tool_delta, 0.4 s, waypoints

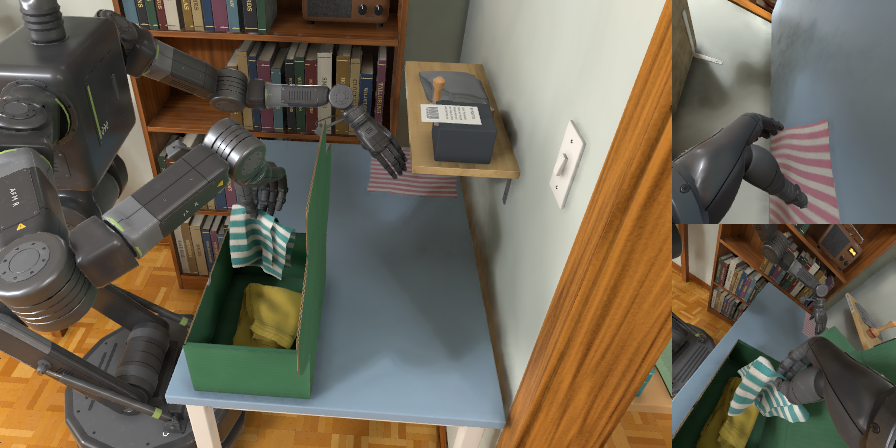R -139 598 788, 0 100 1, 17 -1 99, 0, tips 17 43 123, 21 58 126, 4 56 125, -12 51 122, -27 53 109. L 150 805 1286, 47 86 19, -44 4 90, 96, tips 15 12 123, 21 -106 124, 4 -106 126, -13 -107 122, -28 -103 103. Base. Camera 1623, 1 62 78, 100 -1 0

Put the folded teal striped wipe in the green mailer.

R490408572500500490500t500508497i500491497m500498499r500500500l500500500 L500500500500500500500t500500500i500500500m500500500r500500500l500498499 B500500500
